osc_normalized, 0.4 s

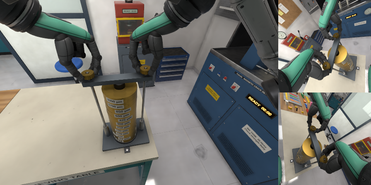R 405 -84 1143, -2 0 -100, 73 69 -1, 21, tips 15 26 124, 24 61 125, 7 64 125, -10 43 56, -22 41 51. L 406 66 1143, -1 -1 -100, -70 71 -1, 22, tips 15 -28 125, 24 -66 125, 6 -64 125, -10 -43 56, -22 -42 51. Base. Camera 138 -16 1310, 72 -15 -68, -18 -98 2

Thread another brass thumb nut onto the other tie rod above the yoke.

[0.003, -0.012, -0.013, 0.000, 0.000, 0.000, 0.85, -0.010, -0.081, 0.027, 0.012, 0.039, 0.012, 0.003, 0.043, 0.016, 0.000, 0.000, 0.000, 0.000, 0.000, 0.000, -0.003, -0.004, -0.005, 0.000, 0.000, 0.000, 0.84, -0.009, 0.095, 0.032, 0.011, -0.053, 0.016, 0.002, -0.033, 0.016, 0.000, 0.000, 0.000, 0.000, 0.000, 0.000, 0.000, 0.000, 0.000]
